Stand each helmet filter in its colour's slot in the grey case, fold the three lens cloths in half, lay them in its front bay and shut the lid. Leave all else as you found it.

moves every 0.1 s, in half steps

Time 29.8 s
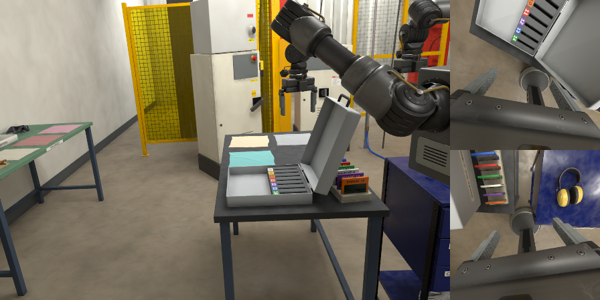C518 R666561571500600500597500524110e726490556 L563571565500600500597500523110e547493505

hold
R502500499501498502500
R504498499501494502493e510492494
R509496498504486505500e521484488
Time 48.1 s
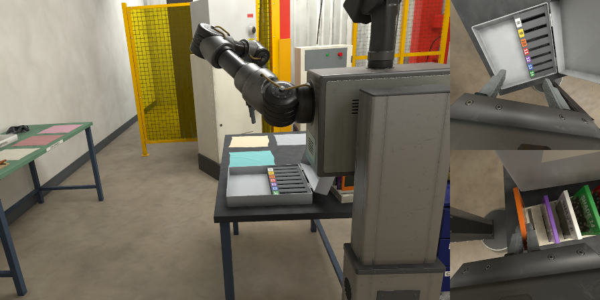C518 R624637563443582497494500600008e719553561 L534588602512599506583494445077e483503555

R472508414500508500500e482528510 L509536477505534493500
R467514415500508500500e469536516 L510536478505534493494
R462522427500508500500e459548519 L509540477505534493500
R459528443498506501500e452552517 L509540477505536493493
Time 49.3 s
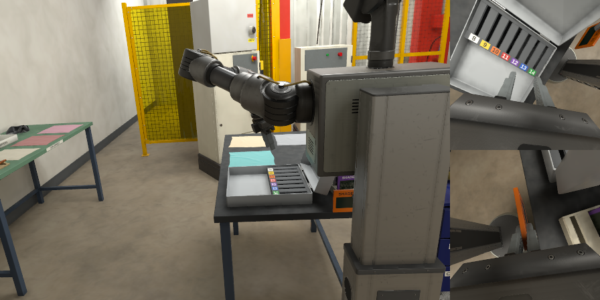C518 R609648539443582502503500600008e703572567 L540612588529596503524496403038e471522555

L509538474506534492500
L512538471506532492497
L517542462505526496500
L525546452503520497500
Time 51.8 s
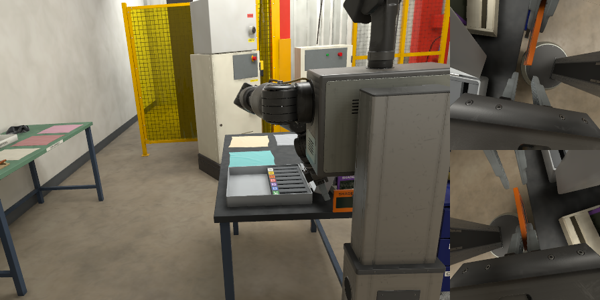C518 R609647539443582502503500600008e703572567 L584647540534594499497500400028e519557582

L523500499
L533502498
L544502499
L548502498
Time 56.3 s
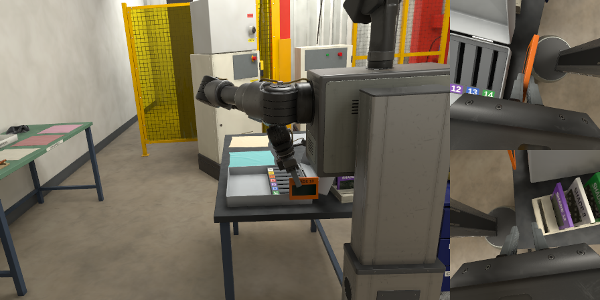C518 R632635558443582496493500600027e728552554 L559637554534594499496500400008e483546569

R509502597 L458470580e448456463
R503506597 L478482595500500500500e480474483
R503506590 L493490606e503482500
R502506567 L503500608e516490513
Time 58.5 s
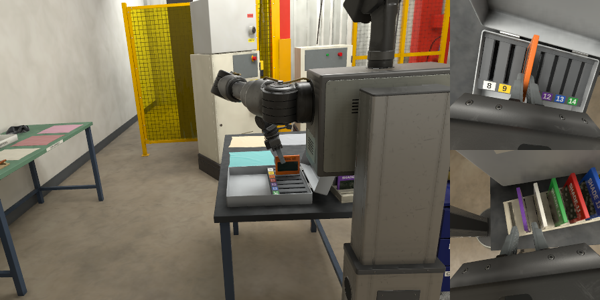C518 R633637581443582496493500600027e722550559 L557639618534594499496500400008e498543577

R486518499 L501506502
R482526500 L501508502
R477532498 L500512500
R475536498 L500514500
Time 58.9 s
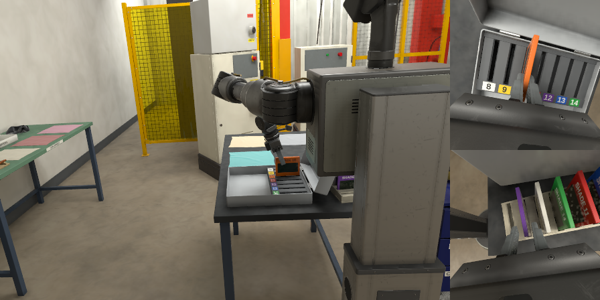C518 R629643580443582496493500600027e719554561 L557641618534594499496500400008e498544577

R475534498 L502514499
R477530498e473520515 L502512499
R485522497 L500510500
R490514498 L500506500
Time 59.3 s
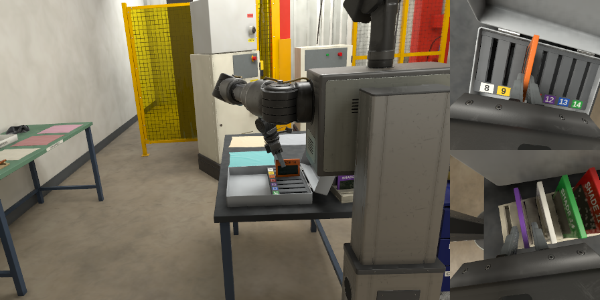C518 R625648580443582496493500600027e715558563 L557643618534594498496500400008e499546577

hold
R500502500
hold
R500500500
hold
L499500498
L499504498
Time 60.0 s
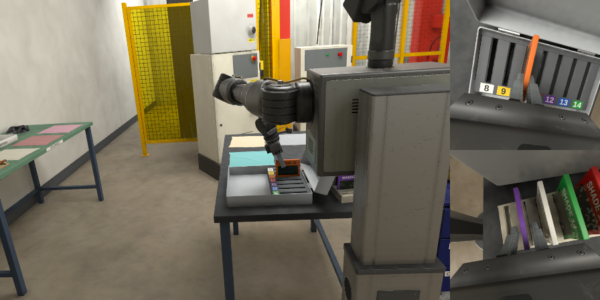C518 R625649580443582496493500600027e714559564 L557644618534594499496500400008e499546577

L500510500
L500516500
L500520500
L500522500
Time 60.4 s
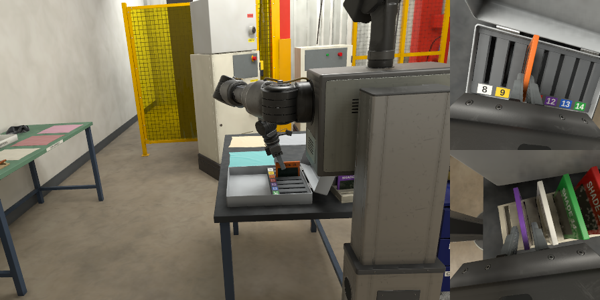C518 R625649580443582496493500600027e714559564 L557647618534594498496500400008e499549577

L500518500
L500514500
hold
L500502500
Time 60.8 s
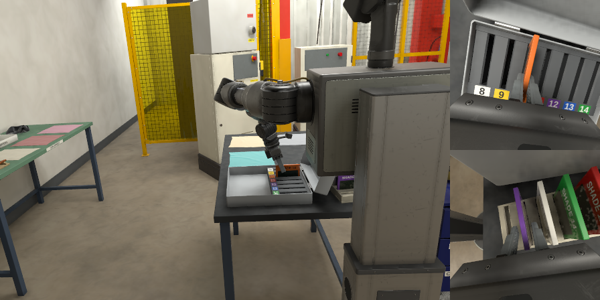C518 R625649580443582496493500600027e714559564 L557650618534594499496500400008e500551578

hold
hold
R500500500500498500495 L500500500500500500519
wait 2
R500500500500500500495
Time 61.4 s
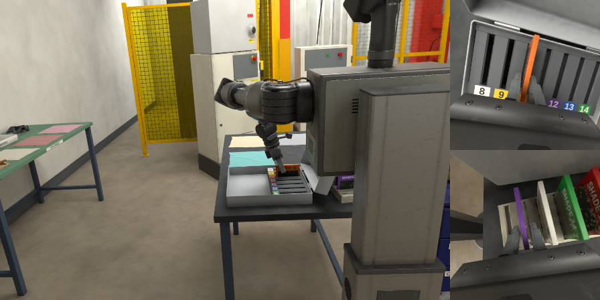C518 R625649580443582495492500600022e714559564 L557650618534594499496500400024e500551578

hold
R500500500500500500495
hold
R500500500500500500496
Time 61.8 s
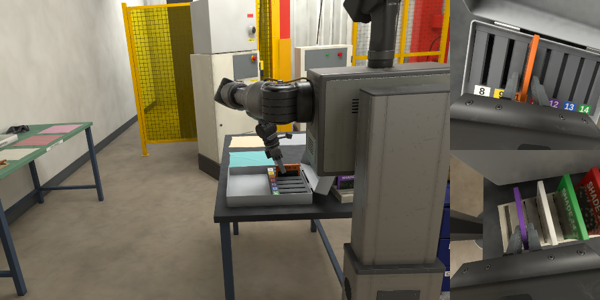C518 R625649580443582495492500600012e714559564 L557650618534594499496500400027e500551578

hold
R500498500500500500497
hold
hold
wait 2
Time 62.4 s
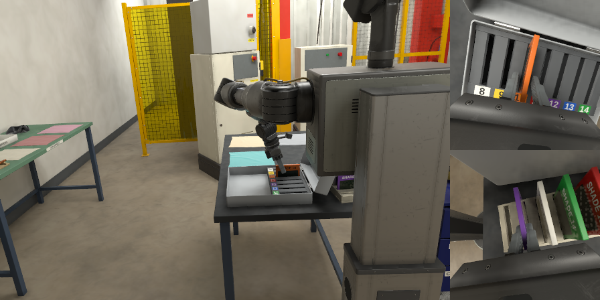C518 R625649580443582495492500600008e714559564 L557650618534594499496500400027e500551578

R499496498 L497492500
R500492500 L497482500
R500484500 L494468500e492472499
R502478499 L493458498
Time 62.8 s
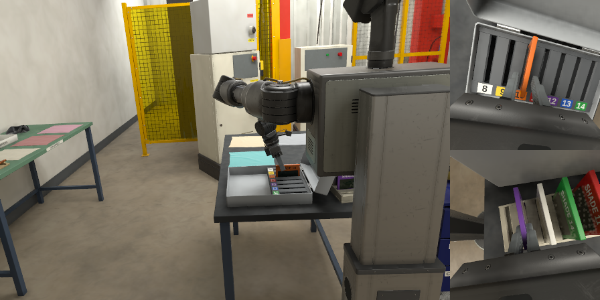C518 R625647580443582495492500600008e714558564 L556646619534594499496500400027e499548577

R500472497 L491450492
R499468498 L492450481
R500466500 L492462460
R499468496 L494474437
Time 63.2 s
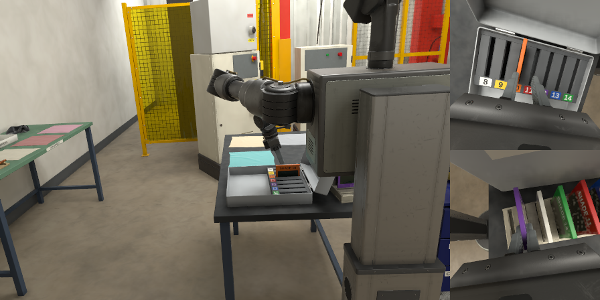C518 R625641580443582496492500600008e716554563 L555637613534594499496500400027e494541575

R500470482500502500500 L494490413e451488473
R500476466 L495496399e446492470
R501484439500502500500e518492487 L496498390e447498469
R500492416500504500500e520500486 L498498389e458500472
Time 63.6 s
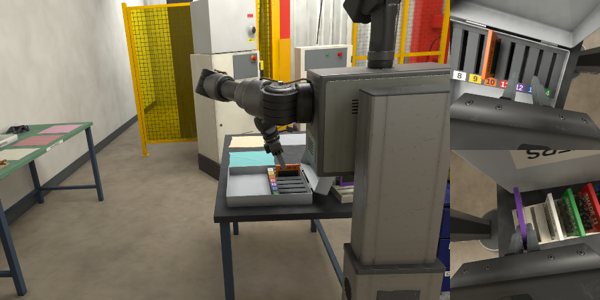C518 R625636571443582497493500600008e718551562 L554636593534594499497500400027e483540569

R494500403498506501500e514512488 L498500389e460502474
R487506401498506501500 L499502391e465506477
R474512407498506501500 L503504392e476510484
R463516416500506500500 L508508396e489514493
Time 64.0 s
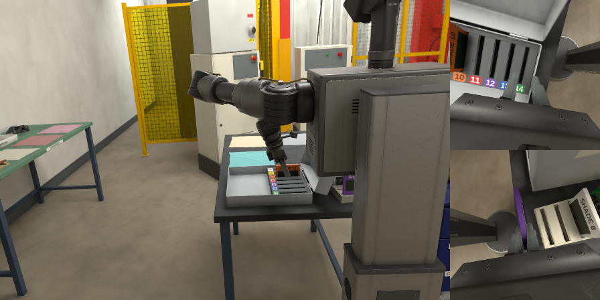C518 R621638552442582499498500600008e719555561 L554636571534594499497500400027e477541565

R455524428500506500500 L524516401e513526512
R454530442500506500500 L539522409e537532529
R457534458498506501500 L556528418e564540545
R463534469 L568532426e586546555
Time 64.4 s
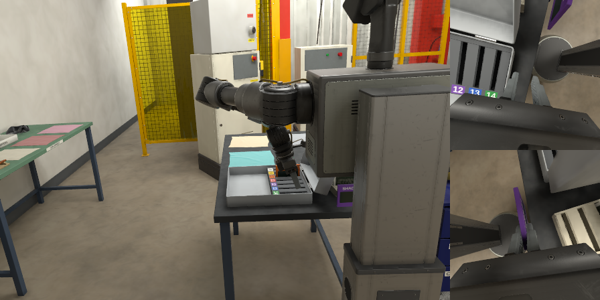C518 R613644542443582501502500600008e709566565 L561640555534594499497500400027e483547569

R470524481500502500500 L576528435e608544556
R481518487500502500500 L576526444e616540551
R489508493 L573518456e614530542
L568514466e607522533
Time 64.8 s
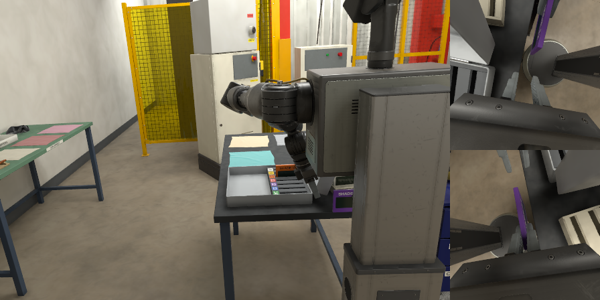C518 R608648539443582502504500600008e704572566 L578646543534594499496500400027e506555580

L553506479e582512519
L535504486e556504513
L516502494
hold
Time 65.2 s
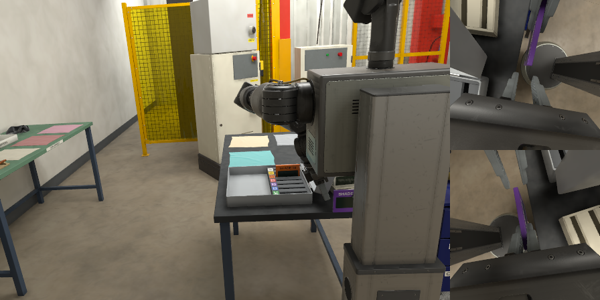C518 R609648539442582502504500600008e704572566 L584647540534594499496500400027e519557582

hold
hold
hold
L506500498
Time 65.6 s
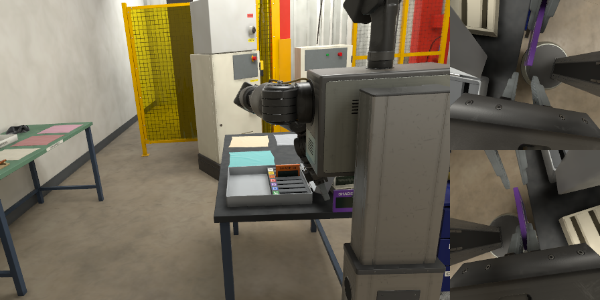C518 R608648539442582502504500600008e704572566 L584647540534594499496500400027e519557582

L513500500
L523500499
L533502498
L543502498
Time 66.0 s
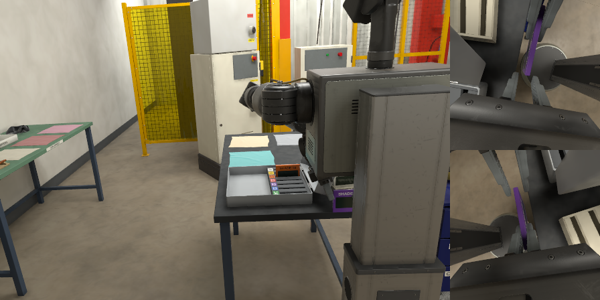C518 R608648539443582502504500600008e704572566 L589647540534594499496500400027e525557583

L548504498
L546502498
L540502498
L528500499
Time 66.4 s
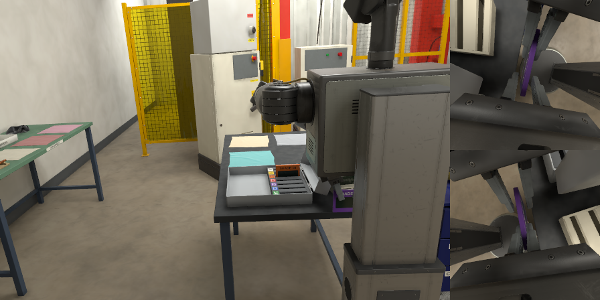C518 R609648539442582502504500600008e704572566 L598648540534594498496500400027e535557584

L517500499
L507500499
L503500500
hold
hold
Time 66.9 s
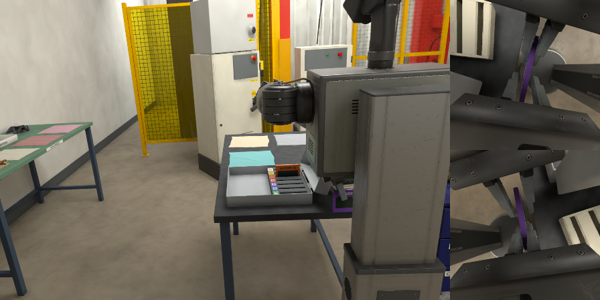C518 R608648539442582502504500600008e704572566 L600648540534594499496500400027e538557584

L500500500500500500495
hold
L500500500500500500495
hold
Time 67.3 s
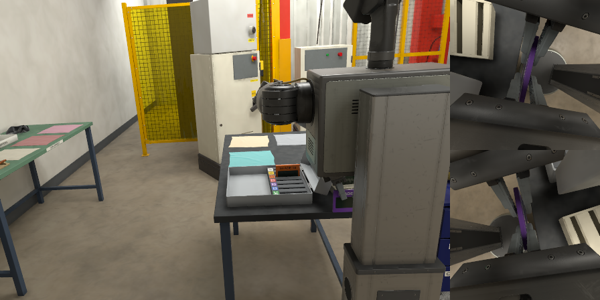C518 R608648539442582502504500600008e704572566 L600648540534594498496500400018e538557584

L500500500500500500495
hold
L499500498500500500496
hold
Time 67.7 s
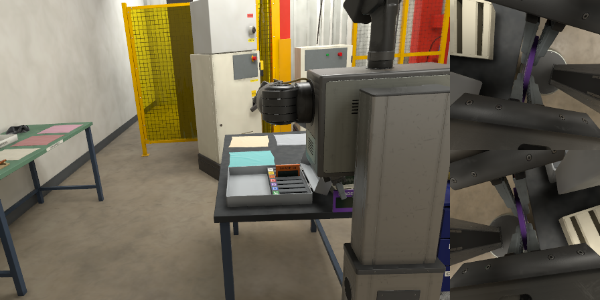C518 R608648539442582502504500600008e704572566 L600648540534594498496500400009e538557584

L500500500500500500497
L500500500
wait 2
R500500500502500499519
hold
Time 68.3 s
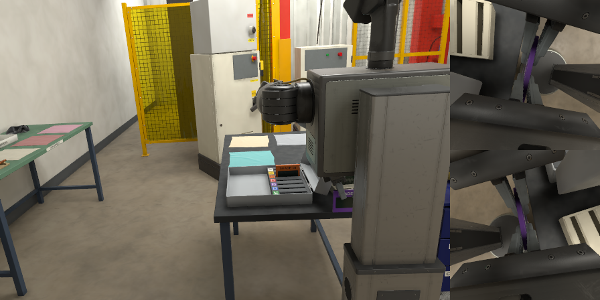C518 R608648539443582502503500600009e704572566 L600648540534594499496500400008e538557584

hold
hold
hold
hold
R510494499 L486498502
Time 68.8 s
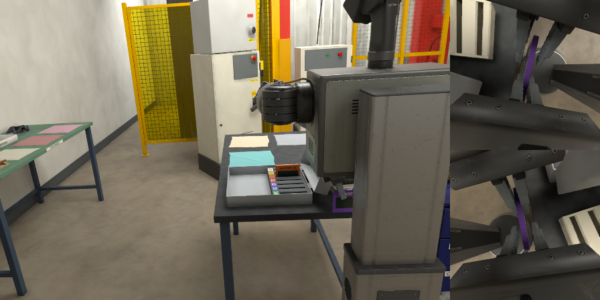C518 R609648539443582502503500600027e703572567 L600648540534594498496500400008e538557584

R520490499 L467496502
R538482499 L439494505
R552476503 L417492507e400492493
R563468515500496500500 L404488513
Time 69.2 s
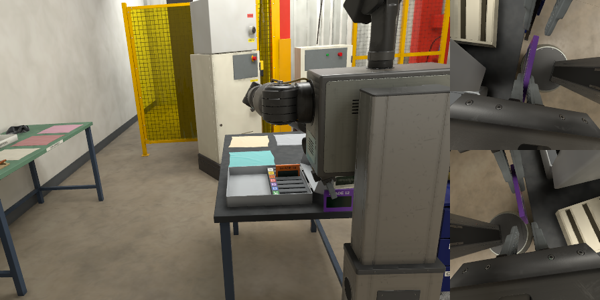C518 R616644539443582502504500600027e711568563 L589647541534594499496500400008e525556583

R566466528500492500500 L400484522
R564464545500488500500 L401478532
R559466560500486500500 L406472543
R545472575500488500500 L412464551
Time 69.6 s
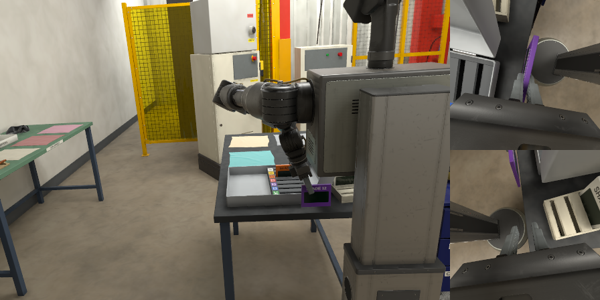C518 R628637548443582498496499600027e726556555 L569643547534594499496500400008e495552576

R530482585498492501500 L421460559
R516494596e494470508 L439462570e420448450
R507502601500498500500 L459470582e452456465
R501506604 L480484593e483470486
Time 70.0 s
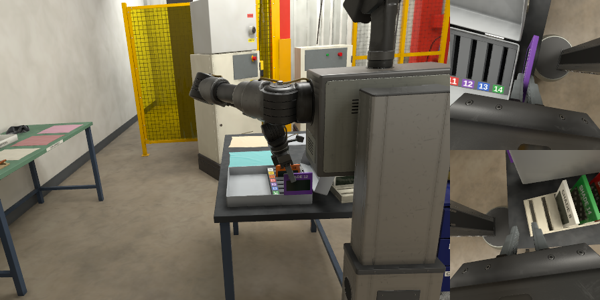C518 R633635566443582495492500600027e727550555 L556635560534594498496500400008e477542565

R499506603 L494494605e501482502
R499504598 L504498610e520488514
R500504589 L507498610e524492519
R500502568 L505500601e531498521
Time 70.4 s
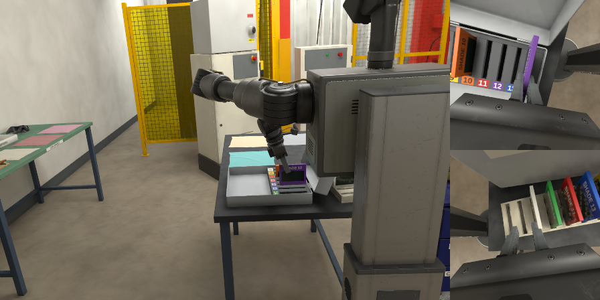C518 R632636586442582495492500600027e720549561 L556634582534594498496499400008e480539567

R499502543 L503506587e531500521
R501502520 L502514561
L501518538
L500518516
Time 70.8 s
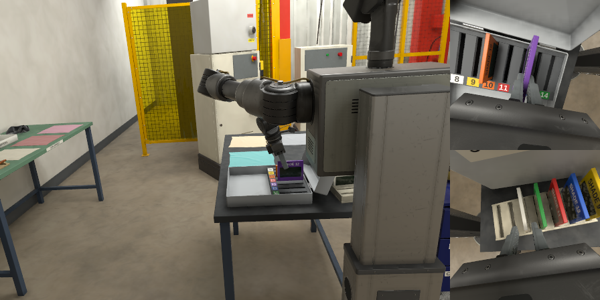C518 R632637592443582495492500600027e717549563 L556637596534594498496499400008e486540570

L500512506
L500506500
L500502500502500499500
hold
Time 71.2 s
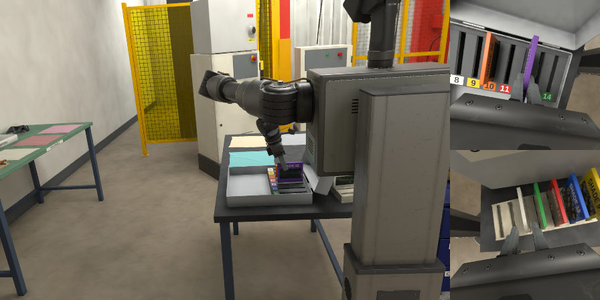C518 R632637592443582496492500600027e717549563 L556639596534594499496500400008e486542571

hold
hold
R497502500 L502500499
R494506500 L502502499
R490512498 L502508499
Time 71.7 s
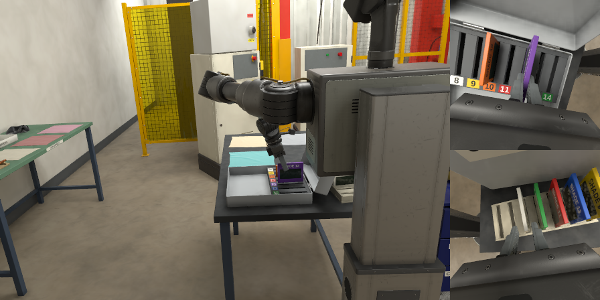C518 R632637592443582496492500600027e717549563 L557639596534594499496500400008e486542571

R487518498 L500512500
R483526499 L500516500
R479528500 L500520500
R477530498 L500524500
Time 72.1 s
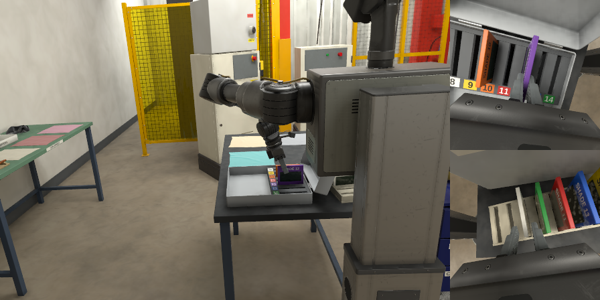C518 R628643591443582495492500600027e714553564 L557643596534594499496500400008e487544571

R477530498 L500526500
R480528498 L500526500
R485522497 L500526500
R490516498 L500520500
